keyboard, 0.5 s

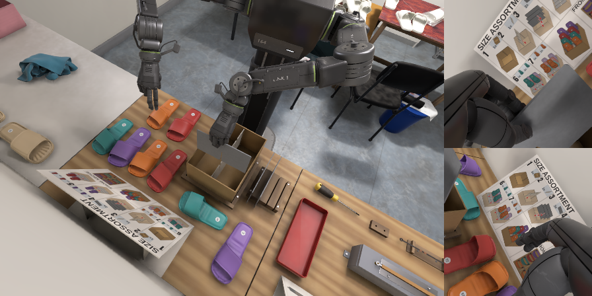R -157 602 546, 0 100 0, -4 0 -100, 81, tips 13 -8 104, 20 86 105, 5 87 105, -8 33 56, -18 33 50. L 54 636 398, 5 99 -12, 55 8 83, 0, tips 13 -33 104, 20 -44 105, 5 -43 105, -8 -36 47, -18 -35 43. Base. Camera 1690, 9 86 51, 99 -11 0

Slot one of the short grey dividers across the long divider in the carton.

L> f15 k1 e1 l1
